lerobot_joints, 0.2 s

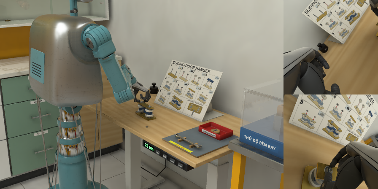R joints 27 8 -56 99 -17 -102 83, 431 -73 67, 0 -1 -100, 83 -55 0, 8, tips 17 30 106, 18 63 108, 7 44 66. L joints 55 59 -78 125 29 -59 57, 427 195 142, 0 0 -100, -94 34 0, 27, tips 16 -18 106, 17 -76 107, 6 -44 74. Torso joints 323. Base. Camera -743 -1645 749, 57 76 -31, 80 -60 0
{"right_j1.pos": 26.9, "right_j2.pos": 7.8, "right_j3.pos": -55.7, "right_j4.pos": 98.5, "right_j5.pos": -16.5, "right_j6.pos": -102.0, "right_j7.pos": 83.3, "right_grip.pos": 9, "right_thumb_x.pos": 17.3, "right_thumb_y.pos": 30.1, "right_thumb_z.pos": 106.0, "right_index_x.pos": 17.6, "right_index_y.pos": 63.0, "right_index_z.pos": 108.4, "right_middle_x.pos": 6.6, "right_middle_y.pos": 43.5, "right_middle_z.pos": 66.4, "left_j1.pos": 55.0, "left_j2.pos": 59.0, "left_j3.pos": -77.9, "left_j4.pos": 125.1, "left_j5.pos": 28.6, "left_j6.pos": -58.6, "left_j7.pos": 56.6, "left_grip.pos": 28, "left_thumb_x.pos": 16.5, "left_thumb_y.pos": -18.0, "left_thumb_z.pos": 106.2, "left_index_x.pos": 16.5, "left_index_y.pos": -76.3, "left_index_z.pos": 107.5, "left_middle_x.pos": 6.4, "left_middle_y.pos": -43.6, "left_middle_z.pos": 74.0, "t1.pos": 322.7, "forward.pos": 0.0, "left.pos": 0.0, "turn_left.pos": 0.0}

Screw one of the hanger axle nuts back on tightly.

{"right_j1.pos": 28.6, "right_j2.pos": 18.0, "right_j3.pos": -59.1, "right_j4.pos": 105.8, "right_j5.pos": -6.7, "right_j6.pos": -88.2, "right_j7.pos": 68.7, "right_grip.pos": 8, "right_thumb_x.pos": 16.9, "right_thumb_y.pos": 29.5, "right_thumb_z.pos": 106.1, "right_index_x.pos": 17.7, "right_index_y.pos": 63.8, "right_index_z.pos": 108.4, "right_middle_x.pos": 6.6, "right_middle_y.pos": 43.5, "right_middle_z.pos": 72.1, "left_j1.pos": 55.0, "left_j2.pos": 59.0, "left_j3.pos": -77.9, "left_j4.pos": 125.1, "left_j5.pos": 28.6, "left_j6.pos": -58.6, "left_j7.pos": 56.6, "left_grip.pos": 28, "left_thumb_x.pos": 16.4, "left_thumb_y.pos": -18.0, "left_thumb_z.pos": 106.0, "left_index_x.pos": 16.2, "left_index_y.pos": -77.0, "left_index_z.pos": 107.6, "left_middle_x.pos": 6.4, "left_middle_y.pos": -43.7, "left_middle_z.pos": 73.7, "t1.pos": 322.4, "forward.pos": 0.0, "left.pos": 0.0, "turn_left.pos": 0.0}
